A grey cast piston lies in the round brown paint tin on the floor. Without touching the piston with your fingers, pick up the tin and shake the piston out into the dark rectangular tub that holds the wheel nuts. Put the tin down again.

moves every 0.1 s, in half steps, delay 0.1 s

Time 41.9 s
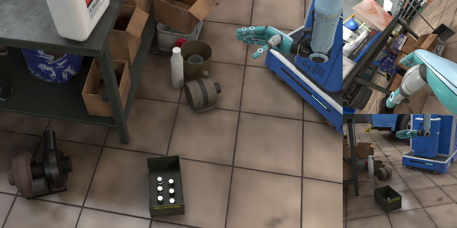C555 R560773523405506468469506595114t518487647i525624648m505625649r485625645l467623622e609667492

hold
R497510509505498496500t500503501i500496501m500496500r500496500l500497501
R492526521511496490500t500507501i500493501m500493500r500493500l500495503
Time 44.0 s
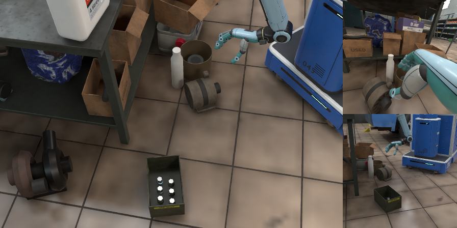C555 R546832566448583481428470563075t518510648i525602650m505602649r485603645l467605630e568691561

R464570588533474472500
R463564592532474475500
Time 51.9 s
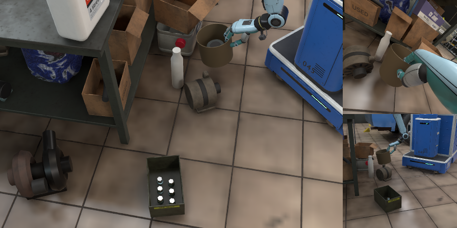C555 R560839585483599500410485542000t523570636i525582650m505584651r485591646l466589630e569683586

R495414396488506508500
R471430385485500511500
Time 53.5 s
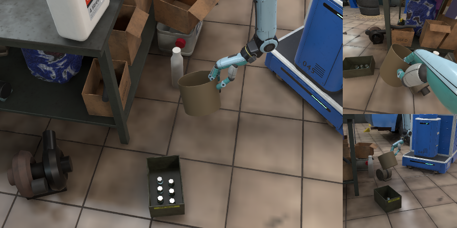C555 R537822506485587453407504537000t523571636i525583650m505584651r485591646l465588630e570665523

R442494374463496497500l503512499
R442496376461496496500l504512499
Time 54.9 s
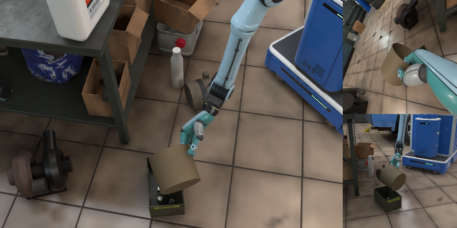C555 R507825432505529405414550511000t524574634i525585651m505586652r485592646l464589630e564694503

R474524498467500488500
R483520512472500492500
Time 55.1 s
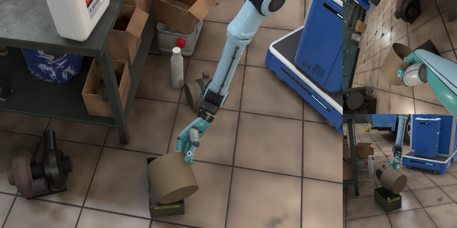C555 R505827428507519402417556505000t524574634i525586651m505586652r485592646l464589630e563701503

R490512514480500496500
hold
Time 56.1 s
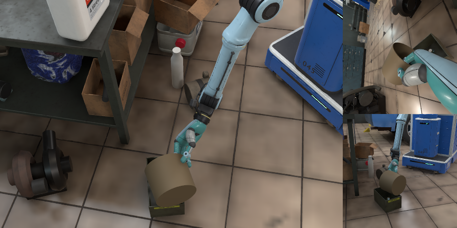C555 R502829430508506400420560497000t524575633i525587651m505587652r485593646l464588630e561710506

hold
hold
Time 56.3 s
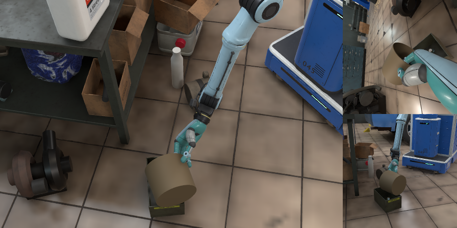C555 R502829430508505400420560497000t524575633i525587651m505587652r485593646l464588630e561710506

R496510506488498502500l504512499
R491524511480496498500l505513499
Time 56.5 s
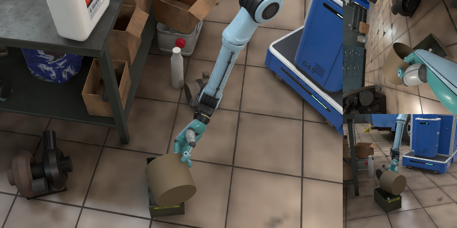C555 R502829430508505400420560497000t524575633i525587651m505587652r485593646l464588630e561710506

R489536518473494494500
R489540525470492493500
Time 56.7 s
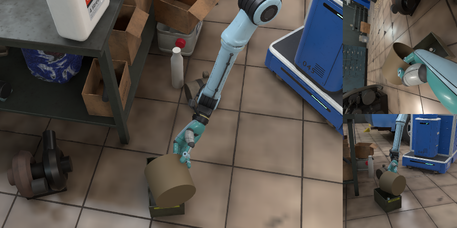C555 R502831431509500400421561493000t524575633i525587651m505588652r485593646l464589631e561714508

R481538544470494493500
R477534558473496494500
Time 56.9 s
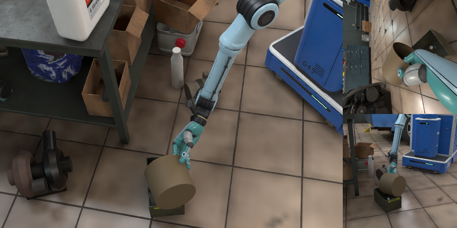C555 R501834432511493401423563487000t524576633i525587651m505588652r485593646l464589631e560721510

R489518531478500497500
R504502492485500499500
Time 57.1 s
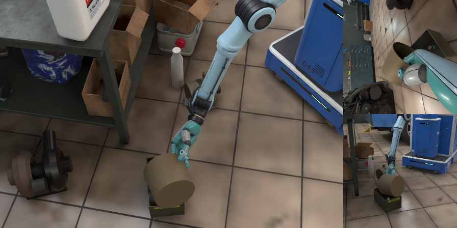C555 R499837437512486402425563482000t524576633i525587651m505588652r485594646l464589631e560729515

R501500497
R490506522492500501500
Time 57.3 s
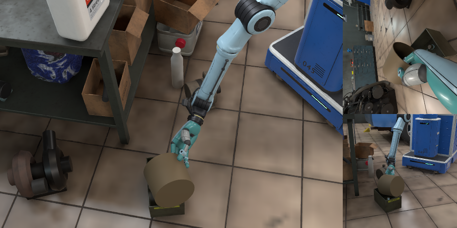C555 R499837436512483402426564480000t525576632i525588651m505588652r485594646l464589631e560732516

R494504515492500501500
R505498490492502501500
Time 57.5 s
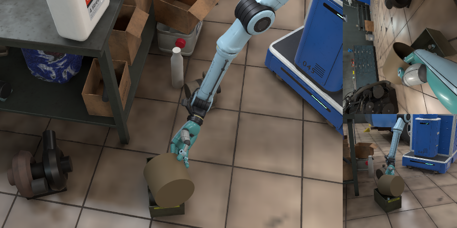C555 R498838438512482402426564479000t525576632i525588651m505588652r485594646l464589631e560733516

R503498495490500501500
R490504522
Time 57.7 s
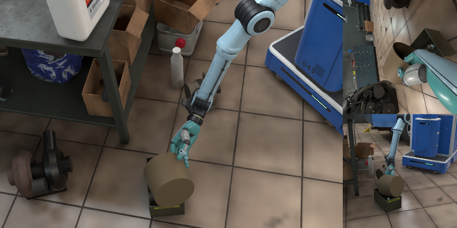C555 R499838437511481403426564479000t525576632i525588651m505588652r485594646l464589631e560734517

R492502515
R504492488492500503500
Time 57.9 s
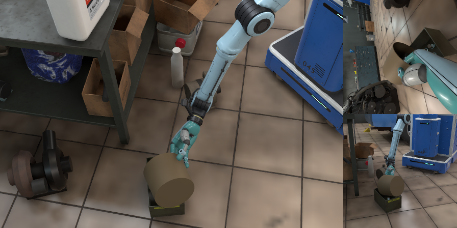C555 R498839439511479403427564478000t525576632i525588651m505588652r485594646l464589631e561735517

R503494495492500503500
R492504521492500501500
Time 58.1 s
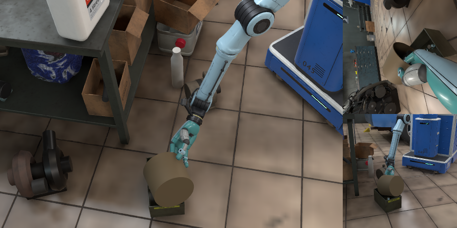C555 R499838438511478403427564477000t525576632i525588651m505588652r485594646l464589631e560736518

R494500515
R504490488492500503500
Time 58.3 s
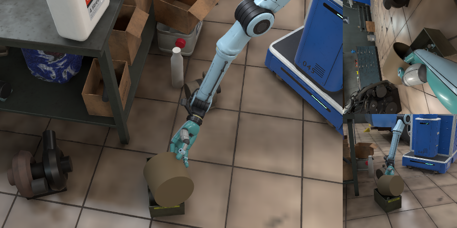C555 R498839440511477403427564476000t525576632i525588651m505588652r485593646l464589631e561737518

R501492496492500503500
R490504522
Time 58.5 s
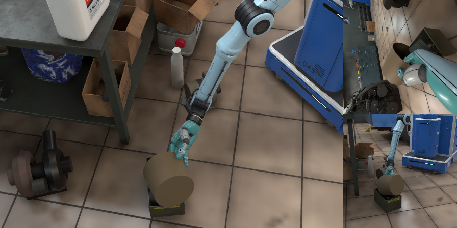C555 R498837439511475404427564475000t525576632i525587651m505588652r485593646l464589631e561738518

R499506515496500499500l503511499
R508494485496500499500l502512499
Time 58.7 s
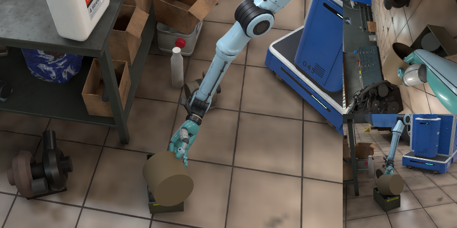C555 R497838441511474404427563474000t525576632i525587651m505588652r485593646l464589631e561739519

R508492480
R500500500
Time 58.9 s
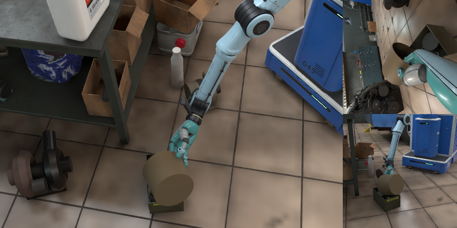C555 R498838439511473404427564474000t525576632i525587651m505588652r485593646l464589631e561739519

R496506514l503512498
Rl505513498
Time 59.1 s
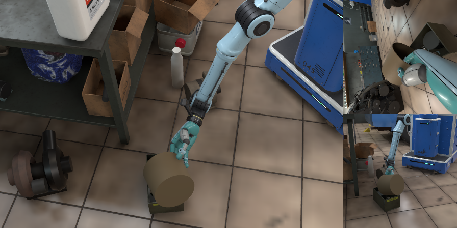C555 R498838439511473404428564474000t525576632i525587651m505588652r485593646l464590631e561739518

hold
R501500502
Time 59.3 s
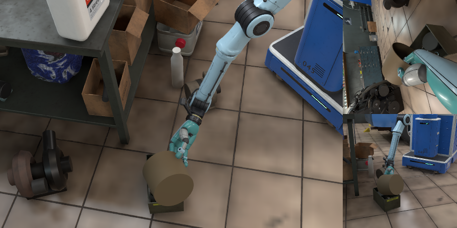C555 R498838440511473404427564474000t525576632i525587651m505588652r485594646l464590631e561740519

R501498502500500500500
hold
R500498500
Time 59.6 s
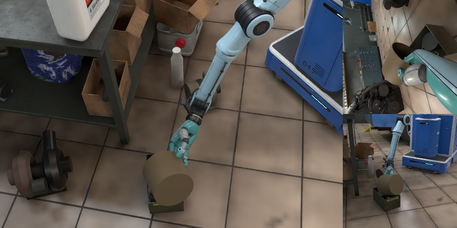C555 R498838440511473404428564474000t525576632i525587651m505588652r485594646l464590631e561740519

hold
R502484493503500503500
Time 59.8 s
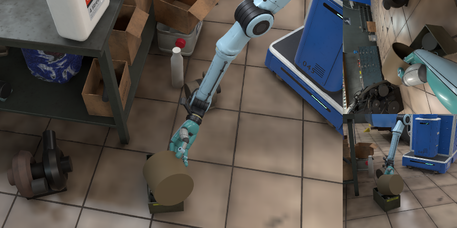C555 R498838441511473404428564474000t525576632i525587651m505588652r485594646l464590631e561739519

R506458481512500504500
R511434469524500509500
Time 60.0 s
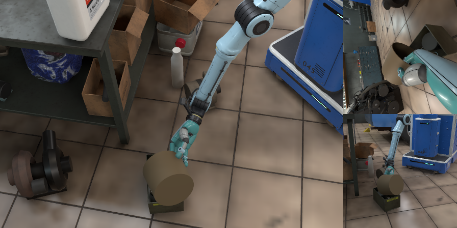C555 R498838440511474404428564474000t525576632i525587651m505588652r485594646l464590631e561739519

R516420459535500516500
R528424476542500520500
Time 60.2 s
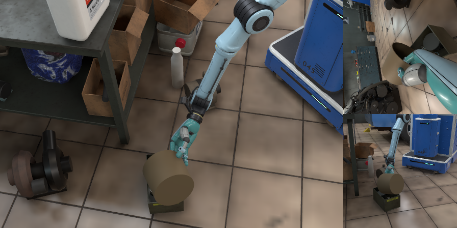C555 R498834438511479403427564478000t525576632i525587651m505588652r485594646l464590631e559730517

R540434512543502522500
R553448558541502522500
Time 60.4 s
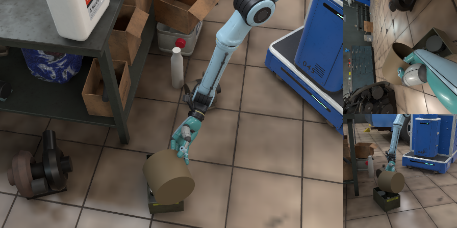C555 R500828435511491401424563486000t525576632i525587651m505588652r485594646l464590631e558717513

R559464596537504522500
R561472621532504519500
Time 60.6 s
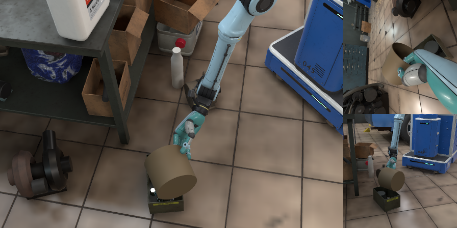C555 R503825439510504401420560494000t525576632i525587651m505588652r485594646l464590631e558705512

R563480633529506518500
R562482637529506518500
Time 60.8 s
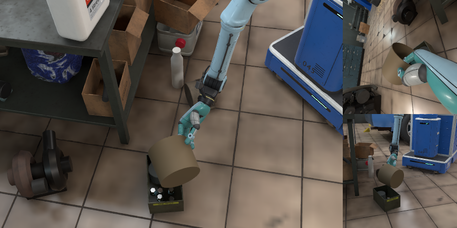C555 R508823448508514401417555501000t525576632i525587651m505588652r485594646l464590631e558696515

R565482639531506517500
R563482639533506517500
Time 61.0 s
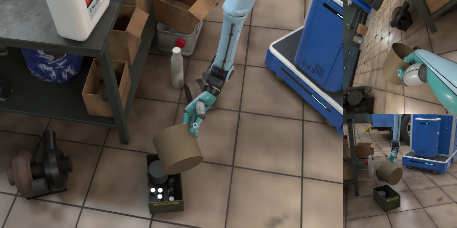C555 R513822459505523403415551508000t525576632i525587651m505588652r485594646l464590631e558690520

R565482639532506515500
R564484637532506515500e519440570
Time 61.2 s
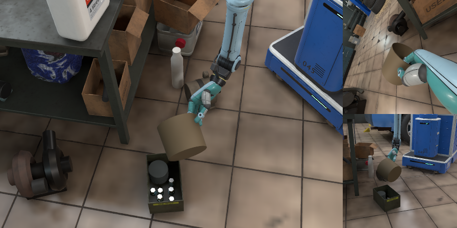C555 R517821470502532405413546514000t525576632i525587651m505588652r485594646l464590631e558684525

R566486636532506515500
R564488637534506514500
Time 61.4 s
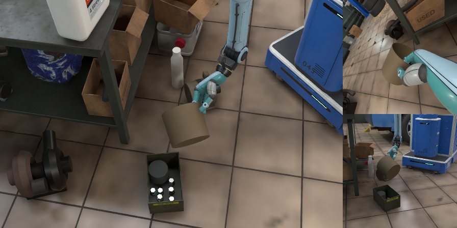C555 R522820481499541409411542520000t525576632i525587651m505588652r485594646l464590631e559679531

R564488637534508514500
R564488637534508514500
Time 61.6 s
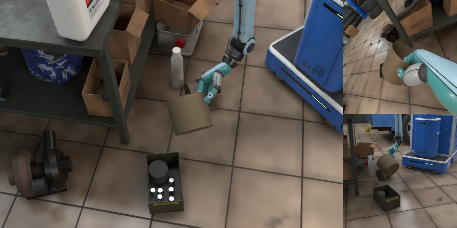C555 R527819492496549413410536525000t525576633i525587651m505588652r485594646l464590631e561675536

R563486635532508515500
R563486635533508512500
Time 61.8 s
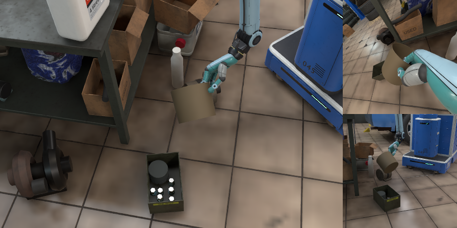C555 R532818503492557418410530530000t525576633i525587651m505587652r485594646l464590631e562671542

R565486634533508512500
R565488634535508512500
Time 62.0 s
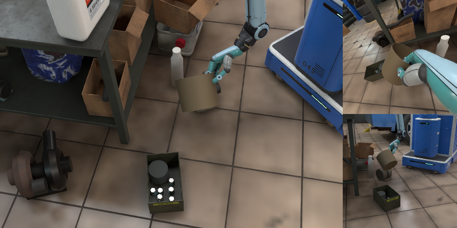C555 R536818514488564424410524535000t525576633i525587651m505587652r485594646l464590631e564669549

R567490634535508512500
R567496634537510509500
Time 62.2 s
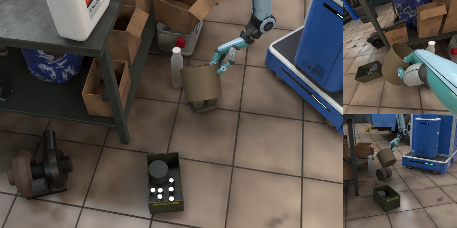C555 R541817525484570431410518539000t525576633i525587651m505587652r485594646l464590631e566666556

R567502634536510507500
R565510632535510503500
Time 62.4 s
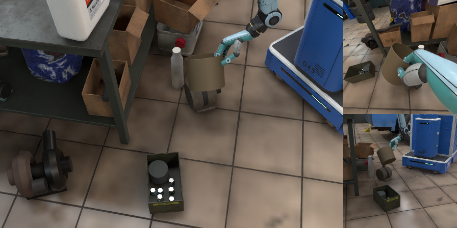C555 R546817536481576439410512543000t525576633i525587651m505587652r485594646l464590631e568665563

R564520631534510501500
R563532629534508499500
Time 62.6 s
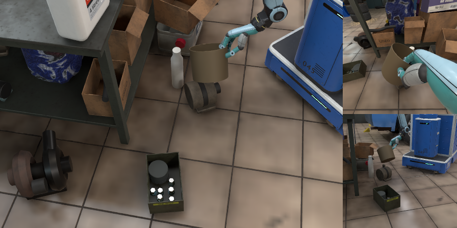C555 R551817547478582447411506546000t525576633i525587651m505587652r485594646l464590631e570665570

R562544625535508497500
R557558622535506497500
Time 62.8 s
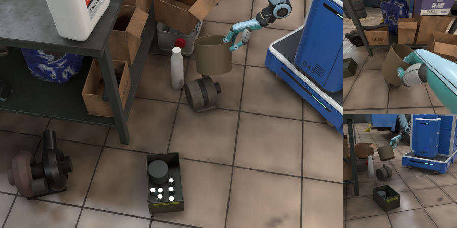C555 R556820558477586455413502549000t525575633i525587651m505587652r485594646l464590631e573666579

R549570617535504497500
R529584608535500499500
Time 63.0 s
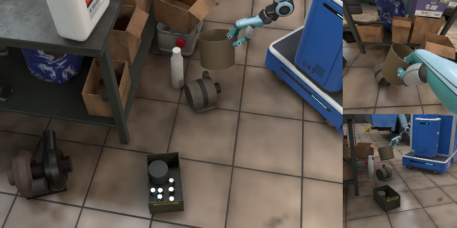C555 R561824568478590463413499550000t525575633i525587651m505587652r485594646l464591631e576670587

R502596596539492502500
R471606577538486506500
